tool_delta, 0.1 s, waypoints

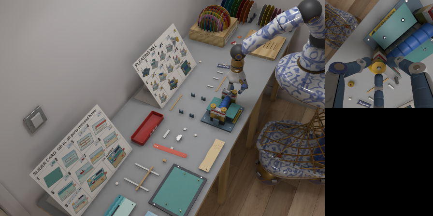R 265 1165 1162, 1 100 1, -96 0 26, 34, tips 0 -25 146, 22 13 146, -22 12 147. Base. Camera 1290, -7 73 68, 100 9 0

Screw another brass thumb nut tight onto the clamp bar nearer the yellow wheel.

R500500500500500442499t500502500i500500500m500500500 B500499500
